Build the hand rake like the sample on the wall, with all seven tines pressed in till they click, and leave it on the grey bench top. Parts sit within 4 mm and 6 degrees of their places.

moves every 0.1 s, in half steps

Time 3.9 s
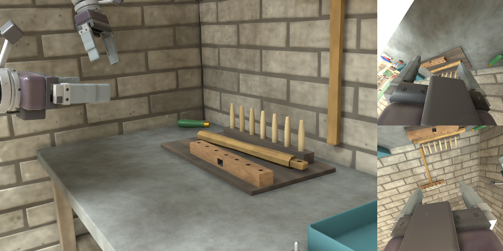C514 R458526429573513567433496574094e427456365 L444524532527592473532517593094e392413528

R498498501500500500460 L498498501500500500460
R512500516491488496460 L506500503504518495460
R531502542474472490460 L519504505512544489464
R551506566458456482472 L532508507518568483500
R564508581449446474500 L542508509522584478500
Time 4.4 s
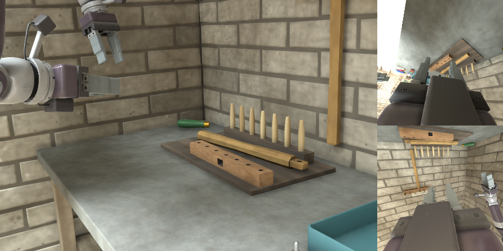C514 R465527439557523579418517554030e442450377 L449525532526593473565504576050e395416529

R570506587445442464500 L543510508523590476500
R568502588444440458500 L541508507522594474500
R566500585447442454500 L541506507522594474500
R565500583449442451500 L541506507523594471500
R567502582453442449500 L543508508523594471500
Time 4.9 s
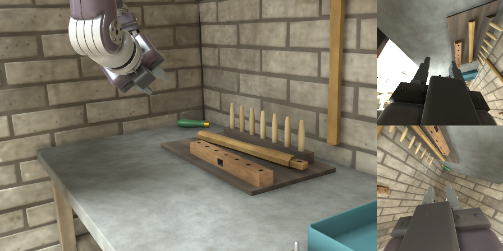C514 R483529462525547585423563488030e457435411 L461527534523593470597475497050e402424531

R567502582454440448500 L543508508521594472500
R565500578455442445500 L543508508521592472500
R562498578457442444500 L541508507520592470500
R560498574460440445500 L540506505520592470500
R559498572461440444500 L541506507522594469500
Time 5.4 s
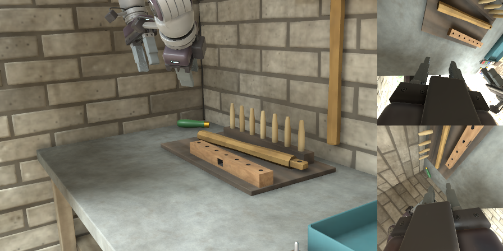C514 R500530484510569572482572433030e459430432 L473530537520593469550463422050e409433532

R558498571462440441500 L543508508522594469500
R557498569465440442500 L542508506522592469500
R556496567467438441500 L542508506522594469500e531536506
R553496566467438441500 L542508506522594469500
R552496565467438441500 L542508506522592469500
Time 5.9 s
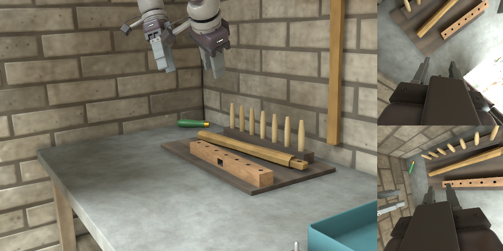C514 R514530502514582555556539427030e460434448 L485533538518594470462478410050e417443533

R552496565467438441500 L542508506522592469500
R547494554471446448500 L536506507519580473500
R535496542479460459500 L525504504515562478500
R521496525487476473500 L514502501510538485500
Le516492505
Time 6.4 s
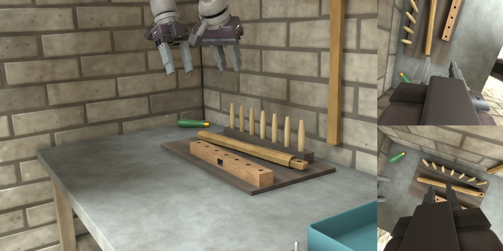C514 R524530514525585546587500451030e460439458 L493535540519594472417500444050e422450534

L499498498
R499498498500500500500 L497496499500500500500
R499500498 L497498499
R497500499
hold
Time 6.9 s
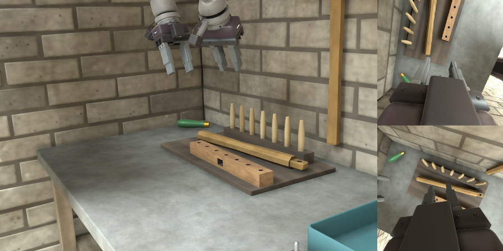C514 R524530514526585546587500451030e460440458 L493535540519594472417500444050e423450534

hold
hold
R494496497 L495496498
L495496498
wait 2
Le503496501 B500499500
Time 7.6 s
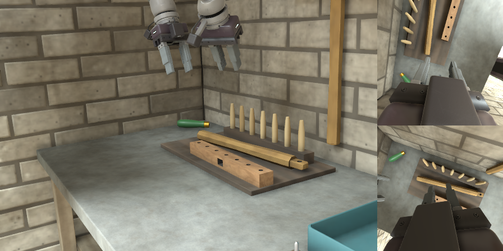C514 R523530514526585546587500451030e460439458 L493534540519594472417500444050e423449534

B503493501
B508482502
B514469504
B518457505
B521449506
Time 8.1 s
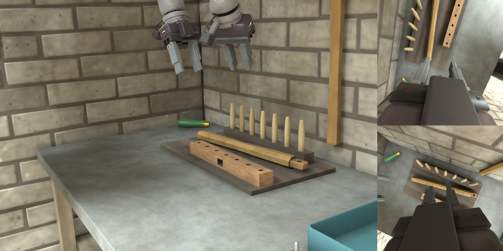C514 R532530508525585546588500452030e470440451 L501534533520594472418500443050e433449526

B523445506
Le499494503 B524444506
B523447506
B521453505
B517462504
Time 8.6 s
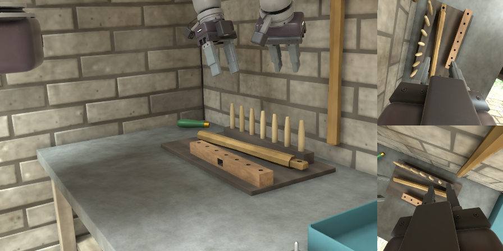C514 R556530491524585547589500454030e494439433 L525534516520594473419500441050e455448508

B511474503
B505487502
hold
hold
hold
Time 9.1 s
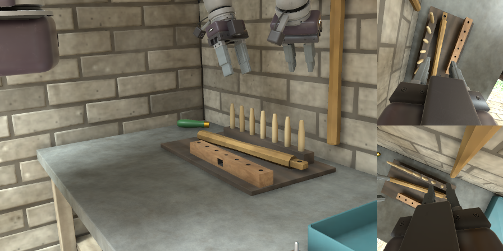C514 R561529487524585547589500455030e500439429 L529534512520594472419500441050e460448504

hold
hold
hold
hold
hold
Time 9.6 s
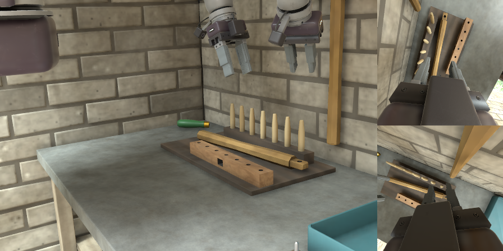C514 R562530487524585547589500455030e500439429 L530534512520594473419500441050e460448504

hold
hold
R499504498 L499504498
R499518498e503524501 L499518498e503524501
R497534499e503540501 L497534499e501540502
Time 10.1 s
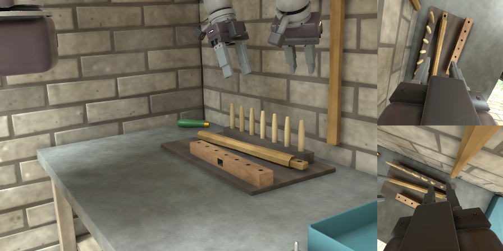C514 R561531487524585547589500455030e500441429 L530536512520594473419500441050e460450504

R497546499e503550501 L497546499e501550502
R497546499e503550501 L497546499e503550501
R496544497e503548501 L497544499e501550502
R497540499e503546501 L497538499e500548500
R497538499e503546501 L497538499e501546502
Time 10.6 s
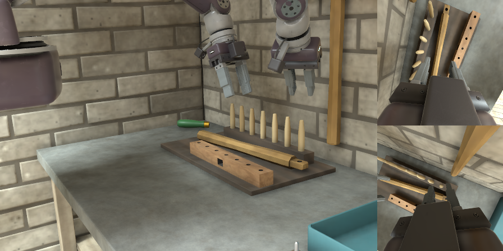C514 R561544487524585547589500455030e500453429 L530549512520594472419500441050e460462504

R497540499e503546501 L497540499e503546501
R497534499e500542500 L497534499e500542500
R499518498e499530498 L497518499e500530500
hold
hold
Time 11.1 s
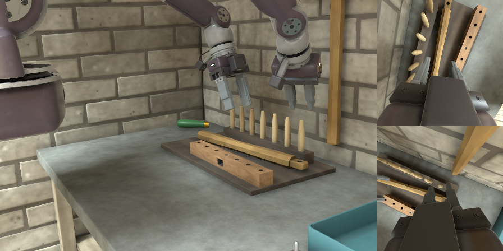C514 R561551487524585547589500455030e500461429 L530556512520594472419500441050e460470504

hold
hold
R497500499
R498506501 L503514494
R498516505 L513542486
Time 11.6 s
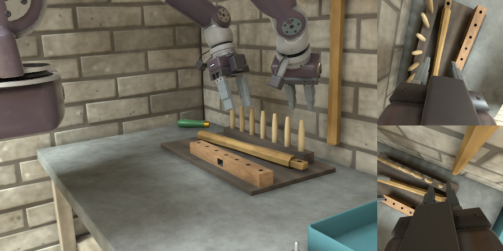C514 R561552487524585547589500455030e500461429 L530557512520594472419500441050e461471504

R500530509 L517568481500502500500
R501540511 L518584483e521578497
R502542512 L512586489
R502538512 L505578493501502497500
R500530509 L500564496501502497500
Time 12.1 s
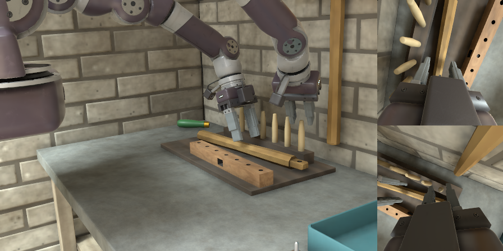C514 R562562491523585547589500455030e502470432 L534578508519594472418499442050e465490503

R500522504 L498546497
R499512503e505516502 L499528498e503530501
Re505510504
hold
R497498499
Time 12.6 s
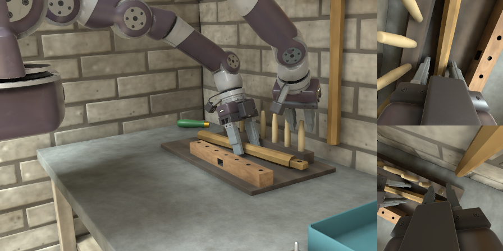C514 R563565491524585547589500455030e503473433 L534585508520594472418500443050e466496503

R497498499500500500470 L495498498500500500460
L497498499500500500460
L497498499500500500460
L497498499500500500490
R497482499 L496476497500500500490
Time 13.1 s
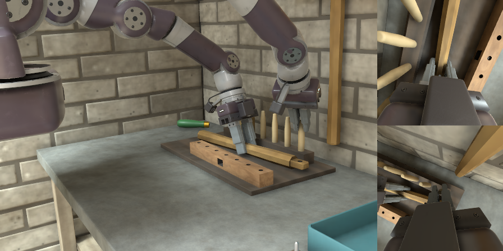C514 R563565492524585547589500455012e503473433 L534585508519594472418500443027e466496503

R496452497 L496440497500500500490
R496434497 L484424488500492500500
R494442494500502500500 L456444467500478500500
R491452492500504500500 L439470452500466500500
R483450486500504500500 L433486450501462502500
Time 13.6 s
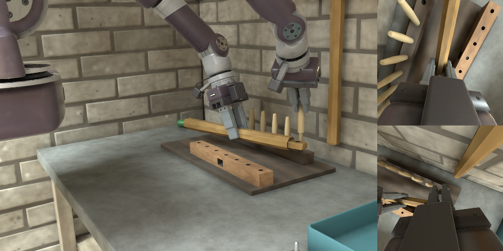C514 R562552491524585547588500453012e500463431 L527573502524594475428501431027e463472499

R475448480500504500500 L435494454499462503500
R465454471 L438498455499462503500
R459464468500502500500 L441498457500464500500
R453472465500504500500 L445498460500462500500
R448482465 L446498461499462503500
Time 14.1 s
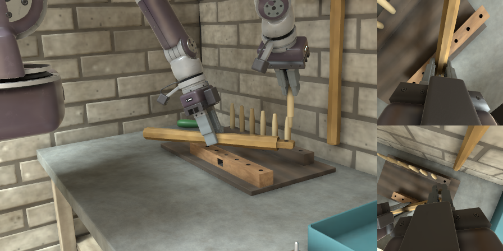C514 R553542483527585546587500450012e493448427 L512572491532594486457501410027e456459490

R446490466498504501500 L447500463499462503500
R444496470 L451500466500462500500
R441504473500502500500 L453500469500464500500
R440510479500504500500 L456498470500464500500
R440518483 L458498471498462501500
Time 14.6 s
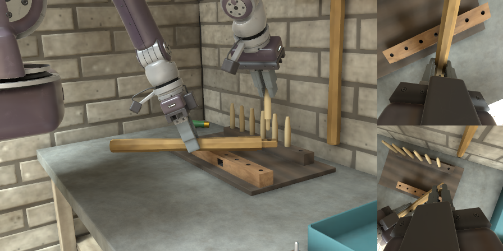C514 R539541476528585545585500447012e484441422 L500572481534594498492501400027e446456480

R442524491500504500500 L463498475498464501500
R444530499 L465500478501464502500
R451532507499504503500 L469500481501462502500
R461532513 L472498483498462501500
R474530515500504500500 L479498487498464501500
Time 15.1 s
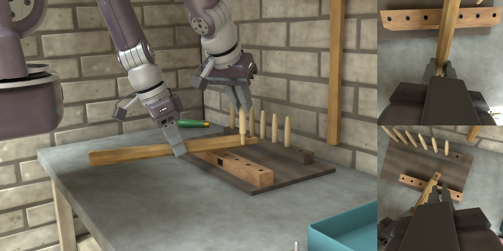C514 R526549476529585544583500444012e476445423 L491572476532594510528500404027e442455472

R483522514 L483498491500464500500
R490518510 L487498493500470500500
R496518505
R497516499500502500500
R497508499
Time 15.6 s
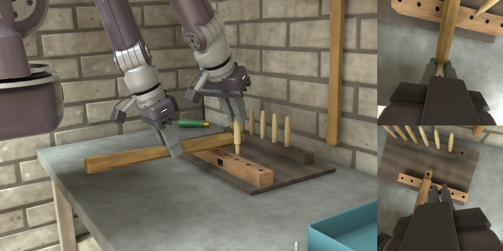C514 R524555478530585543582500443012e474451424 L489572474530594516547500412027e443454468

hold
hold
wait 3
R500498500 L500498500
hold
hold
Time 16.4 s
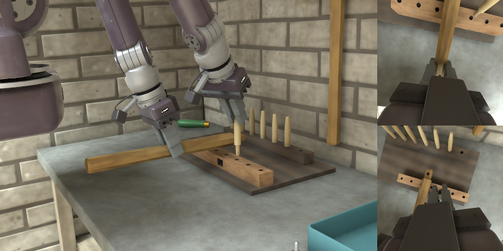C514 R524556478530585543582500443012e475451424 L489572474530594516546500411027e443454468

R498498501
L497498499
hold
R494502497
R489506497
R493508499
R500506504
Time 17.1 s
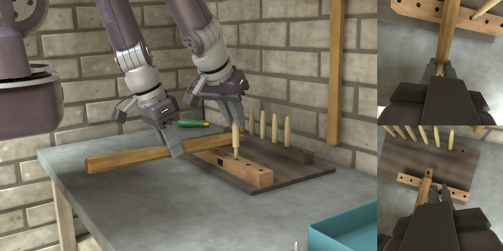C514 R523557478530585543582500443012e474453424 L489572474530594516546500411027e443454468

R501508506 L498498501
R501508506
R498510501
R496512497
R496506497502500499500
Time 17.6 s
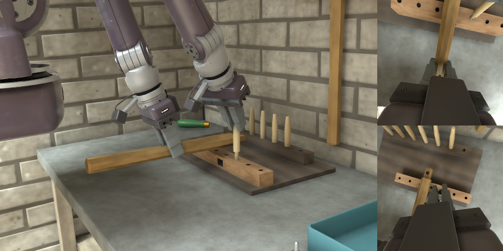C514 R523560479530585543582500443012e474456425 L489572475530594516546500411027e443454469

hold
hold
hold
R498514501
R498526501
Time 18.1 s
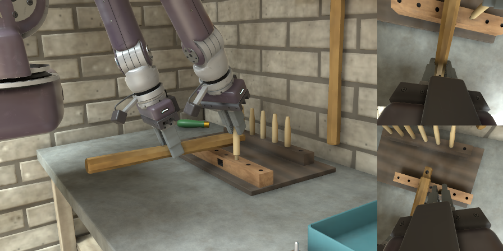C514 R523563479530585543582500443012e474458424 L489572475530594516546500411027e443454469

R499530498
R499526498
R496526497e496528497 Le502500499
R497530499
hold
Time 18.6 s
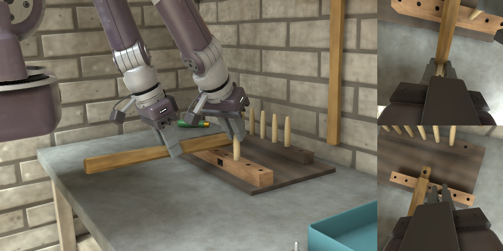C514 R523565478531584545582500443013e473463423 L489572474530594516546500411027e443454468

R498522501
R497502499
R497486499
R498482501
hold
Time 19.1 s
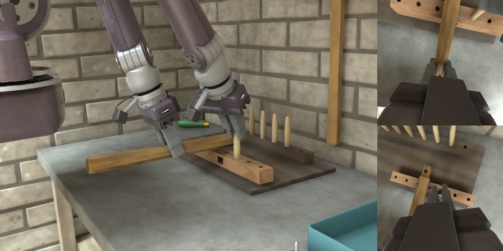C514 R523564479530585543582500443013e474460424 L490573475530594516546500411027e443454469

hold
R497494499
hold
hold
hold
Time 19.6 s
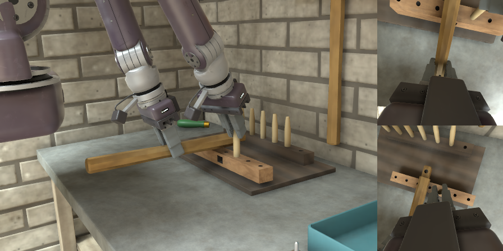C514 R523564479530585543582500443013e474460424 L489572475530594516546500411027e443454469

R501490506 L497486499e493492499
R506486519 L494476501
R517488543 L487480514
R528492567502500499500 L482492529499498503500
R537496582 L481502536
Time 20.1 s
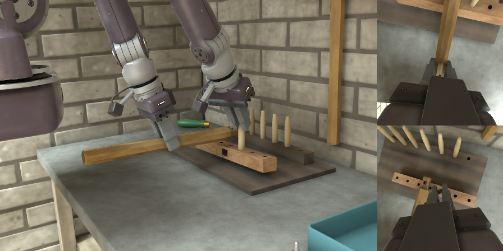C514 R528562489530585543582500443013e479459431 L487569478529595515547500412027e441451471

R537498587503500496500 L481506536499500503500
R533500575 L479512532499500503500
R522500556 L478520526499500503500
R511504528 L486542515
R503508510502502499500 L494560506
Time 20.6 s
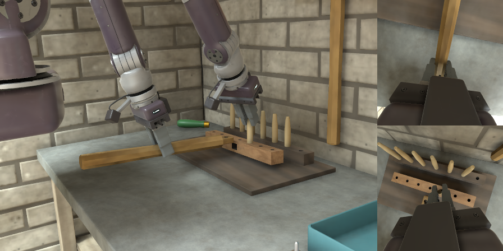C514 R534564504532584544582499442013e486461444 L483577485527595514547500412027e439456476

R500512500 L497556499
R498512497 L499538498
R498506497 L499516498
hold
L499498498
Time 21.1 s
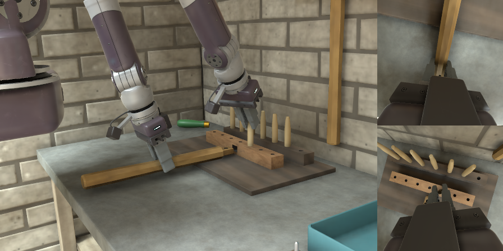C514 R534565504532584544581499442013e486464444 L483584485527595515547500412027e440465476

hold
hold
L500498504
L500498509
L503498510
L505498504
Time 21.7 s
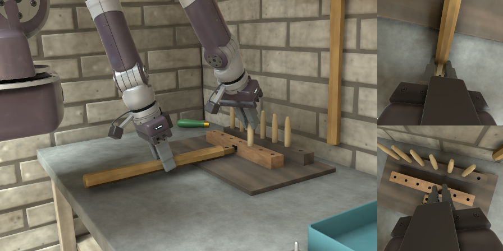C514 R534565504532584544581499442013e486464444 L484584487527595515547500412027e440465477

L503498501
hold
hold
L504498503
L510498506
L514498508
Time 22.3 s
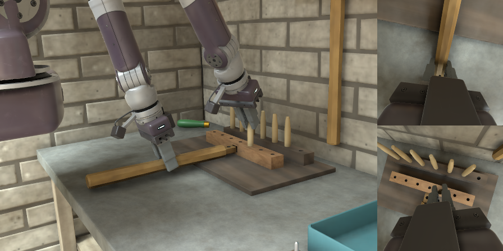C514 R534565504532584544581499442013e486464444 L485584488527595515547500412027e442465477

L513498507
L509496504
hold
L500498500
hold
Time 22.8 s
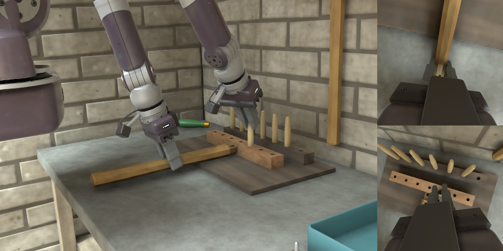C514 R535565504532584544581499442013e486464444 L487584489527595515547500412027e444465478

L500498500
L513498507
L526496513
L528498514
L523498512
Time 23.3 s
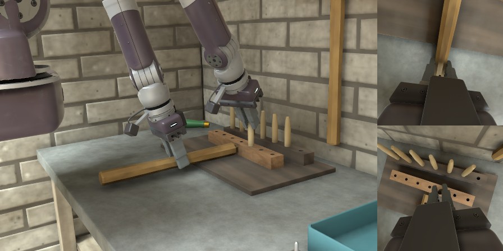C514 R535565504532584544581499442013e486464444 L492584491527595514547500412027e448465480

L514498508
hold
hold
R496502497500494500500 L500496500
R496502497500492500500
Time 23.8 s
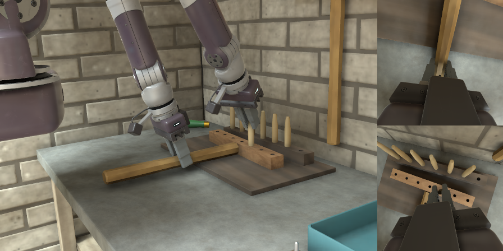C514 R535565504531584545583499444013e486464444 L493584492527595514547500412027e450465481

R495502498500494500500 L502496499
R494502497 L503496501
hold
hold
hold
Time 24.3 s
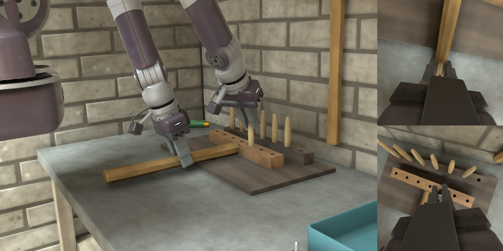C514 R535565504531583546584499445013e486464444 L494584492527595514547500412027e450465481

R494502497498500501512 L500498500500500500523
hold
R497500499
hold
R499492498500496500500 L500482500501502497500
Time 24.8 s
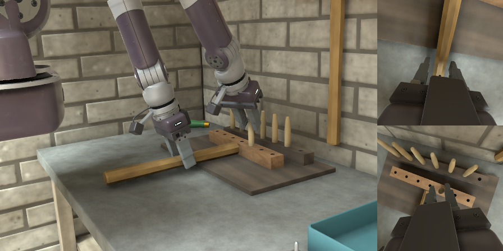C514 R534566504531584545584499445025e486464444 L494584492527595514546500411050e451465481

R497482499500492500500 L501452502502508495500
R497476499501490502500 L506426510502514492500
R497470499500490500500 L510412522502514492500
R499468503500490500505 L523412540502514492480
R504468507500488500500 L532424558503514494500
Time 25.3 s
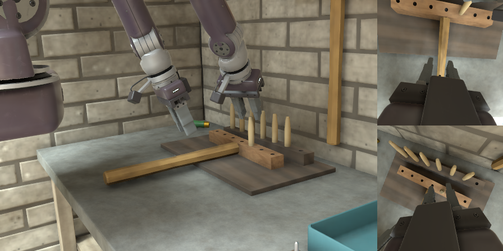C514 R534559505526584548588499453030e488459443 L498564499536593512536499407030e444450484

R506472510498488501500 L541442573503514494500
R509476516498490501500 L547460584503514494500
R511482519500490500500 L548474590502514492500
R514490522500490500500 L548484590502514492500
R517496522500488500500 L551490591502514492500
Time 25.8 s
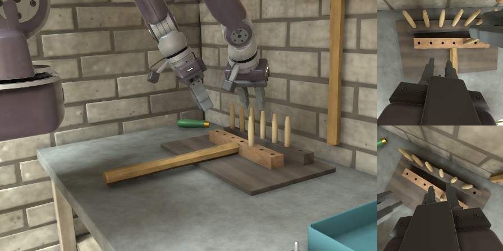C514 R538555510520585549593499463030e490458444 L511556522542590508523498403030e449445499

R517500522500488500500 L553494590504514491500
R518502524500490500500 L554496591504514491500
R518504524500490500500 L554498591504512491500
R514504522500490500500 L548500585504512491500
R513502518500490500500 L542500575503514489500
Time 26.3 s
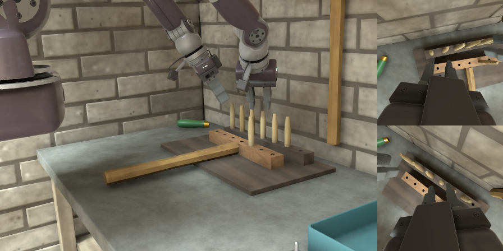C514 R542556517515585551596500472030e493467446 L524556546549587505510500401030e452456513

R509500511500492500500 L529498552502512492500
R505500504 L514498522
L504496503
hold
hold
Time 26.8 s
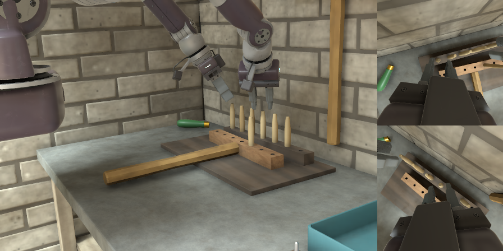C514 R543556518513585551597500475030e494471446 L527556551552586503506500400030e453462518

hold
hold
R498498497 L502498495
hold
hold
hold
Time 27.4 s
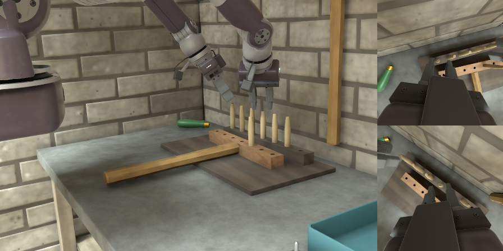C514 R543557518513585551597500475030e494471446 L527556550552586503506500400030e453462517

R501516511 L506518503
R506536522 L514540508
R506542522 L515544506
R503532514 L513534502
R500514504
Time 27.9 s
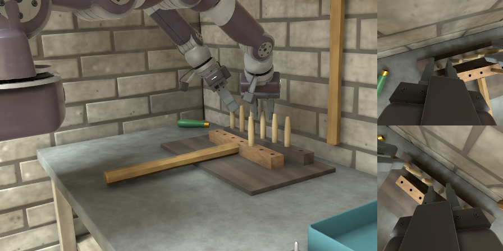C514 R545565523513585551597500475030e494482448 L531566552551586503506500400030e455471519

L498502497
hold
R498498497502500499470 L498498497500500500470
L499498498
hold
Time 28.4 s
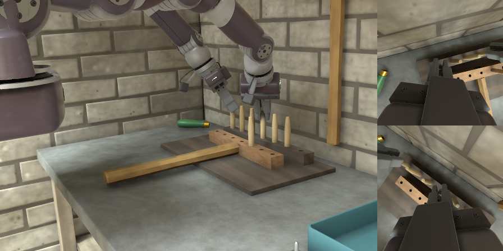C514 R545565523514585551597500475012e494483448 L531565552552586503506500400012e456472519

hold
R496494497 L496494497
R496468497 L496466497
R495438496 L495438496
R484434488500498500500 L488436486
